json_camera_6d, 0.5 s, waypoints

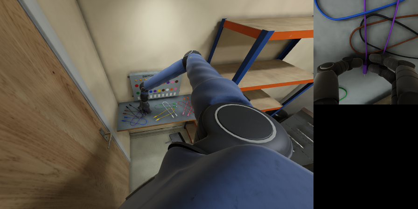R -132 79 1173, -7 61 79, -87 -42 25, 14, tips 0 -18 158, 15 17 160, -15 18 160. Base. Head -44 46. Camera 912, 0 -69 -73
{"arm": {"position": [-0.132, 0.079, 1.173], "rotation": [-0.481, 0.673, -0.562, -0.874, -0.420, 0.245], "gripper": 0.014, "thumb": [0.000, -0.018, 0.158], "index": [0.015, 0.017, 0.160], "middle": [-0.015, 0.018, 0.160]}, "base": [0.000, 0.000, 0.000], "head": [-0.772, 0.809]}

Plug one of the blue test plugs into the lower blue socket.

{"arm": {"position": [-0.132, 0.079, 1.174], "rotation": [-0.481, 0.673, -0.562, -0.874, -0.420, 0.245], "gripper": 0.001, "thumb": [0.000, -0.013, 0.158], "index": [0.015, 0.009, 0.160], "middle": [-0.015, 0.010, 0.160]}, "base": [0.000, 0.000, 0.000], "head": [-0.772, 0.808]}
